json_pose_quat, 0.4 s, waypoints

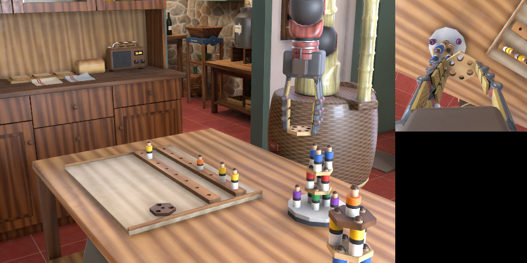R 389 497 231, 0 -1 -100, 71 -71 1, 57. Base. Camera 981 1478 537, -30 -91 -28, -95 32 -2
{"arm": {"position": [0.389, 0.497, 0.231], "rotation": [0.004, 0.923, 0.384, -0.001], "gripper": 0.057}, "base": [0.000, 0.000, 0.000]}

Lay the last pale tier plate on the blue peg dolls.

{"arm": {"position": [0.356, 0.540, 0.221], "rotation": [0.002, 0.928, 0.372, 0.002], "gripper": 0.048}}
